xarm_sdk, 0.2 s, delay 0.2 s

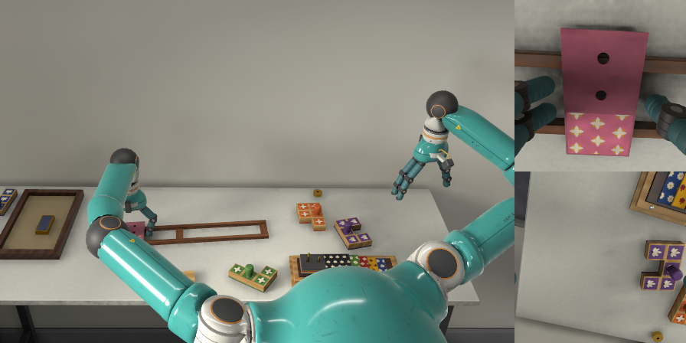R 378 -391 213, 0 1 -100, 0 100 1, 126, tips 0 -75 146, 12 74 147, -12 74 147. L 668 318 21, 0 0 -100, -24 -97 0, 68, tips 0 43 145, 12 -42 146, -12 -42 147. Base. Camera -578 433 1063, 77 -30 -57, -35 -94 2
right.set_servo_cartesian([378.0, -391.5, 213.1, 179.5, 0.2, -180.0])
right.set_gripper_position(850)
right.move_thumb(0.0, -74.9, 145.6)
right.move_index(11.5, 73.6, 146.7)
right.move_middle(-11.5, 73.6, 146.7)
left.set_servo_cartesian([667.8, 318.0, 21.5, -179.9, 0.3, -14.0])
left.set_gripper_position(460)
left.move_thumb(0.0, 43.4, 145.4)
left.move_index(11.5, -41.9, 146.2)
left.move_middle(-11.5, -42.0, 146.6)
base.move(0.0, 0.0, 0.0)

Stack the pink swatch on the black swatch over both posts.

right.set_servo_cartesian([377.6, -391.6, 213.2, 179.5, 0.2, -180.0])
left.set_servo_cartesian([668.0, 317.6, 21.1, -179.9, 0.3, -14.0])
left.set_gripper_position(391)
left.move_thumb(0.0, 38.4, 145.4)
left.move_index(11.5, -36.9, 146.2)
left.move_middle(-11.5, -37.0, 146.6)
